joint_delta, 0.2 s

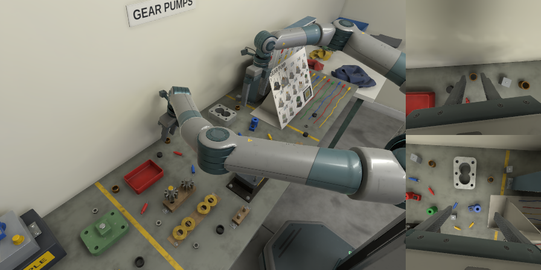R joints 99 14 -96 82 -81 88 -113, 657 -17 171, 0 0 -100, 0 -100 0, 128. L joints 86 38 -96 65 78 -67 42, 822 363 47, 31 5 -95, 18 -98 0, 45. Torso joints 714. Base. Camera 182 788 777, 51 -52 -69, -69 -73 4

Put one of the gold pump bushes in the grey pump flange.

L483494501485494516495500
